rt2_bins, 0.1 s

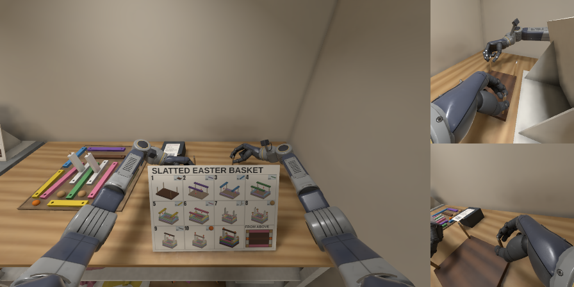R 703 -92 92, -11 78 -61, 97 22 11, 15, tips 15 31 124, 24 60 125, 6 62 125, -10 40 66, -22 39 60. L 574 104 92, -48 -48 -74, -59 80 -14, 10, tips 15 -35 125, 24 -61 125, 7 -60 125, -10 -40 66, -21 -39 60. Base. Head 0 37. Camera 122 0 632, 79 0 -61, 0 -100 0

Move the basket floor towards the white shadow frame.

0 128 128 128 128 128 128 235 128 129 128 128 127 128 128 127 128 128 128 128 128 128 128 128 128 128 128 128 128 253 128 129 128 128 129 128 128 130 128 128 128 128 128 128 128 128 128 128 128 128
